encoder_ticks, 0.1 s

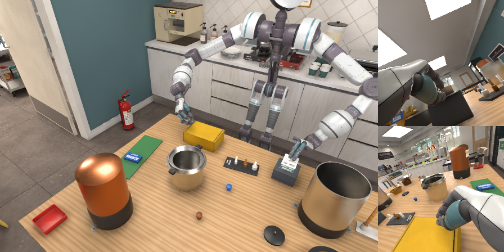R joints 49 53 -52 86 101 -33 15, 738 -237 157, -5 74 -67, 100 7 0, 0, tips 21 50 153, 30 65 155, 6 66 154. L joints 40 65 -82 94 -89 -64 157, 628 386 92, 90 -18 -40, -40 0 -92, 0, tips 22 -48 154, 30 -68 155, 6 -66 155. Torso joints 556. Base. Camera 1755 476 1000, -66 -48 -58, -58 81 0
2602,2653,1461,3029,3195,1667,2217,0,21,50,153,30,65,155,6,66,154,2497,2788,1114,3123,1039,1317,3839,0,22,-48,154,30,-68,155,6,-66,155,556,0,0,2048

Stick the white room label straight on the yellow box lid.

2602,2653,1461,3029,3195,1667,2217,0,22,55,152,29,62,154,6,67,154,2498,2788,1114,3122,1039,1318,3839,0,22,-51,152,29,-67,154,6,-66,154,556,0,0,2048
